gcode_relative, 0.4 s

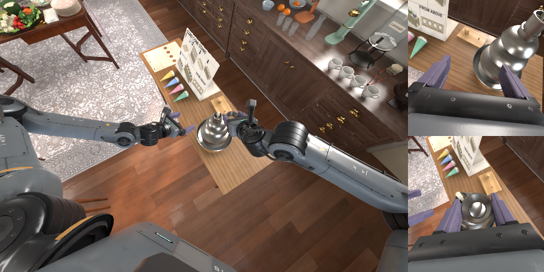R 520 37 1184, 61 46 -64, 60 -80 0, 56. L 462 243 1075, 77 -27 -58, -32 -95 0, 94. Head 25 69. Camera 211 23 1694, 33 15 -93, 42 -91 0

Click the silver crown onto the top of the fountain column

T1 G91 G1 X12.6 Y57.9 Z-5.9 A0.0 B0.1 C3.5 S46.0
